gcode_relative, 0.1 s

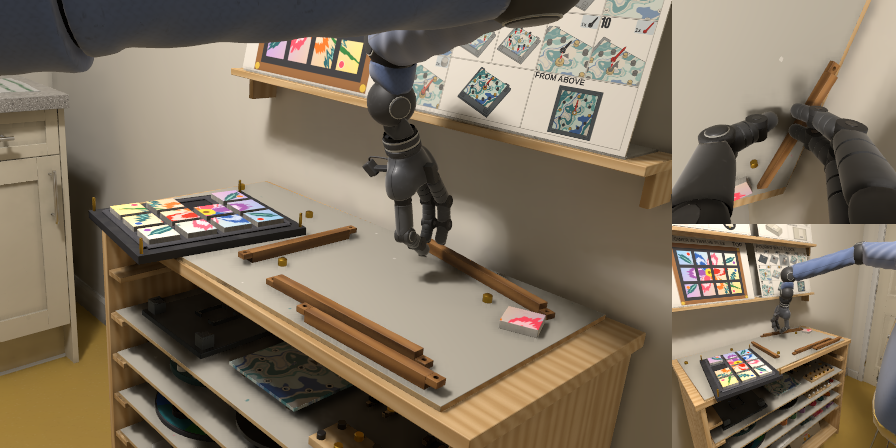R 834 -418 70, 35 -17 -92, 93 -3 36, 15, tips 0 -20 177, 15 18 178, -15 18 178. Base. Camera -245 -902 493, 80 50 -33, 55 -83 7

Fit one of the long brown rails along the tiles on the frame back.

G91 G1 X3.0 Y-17.7 Z-0.3 A1.8 B-1.7 C-5.0 S14.5
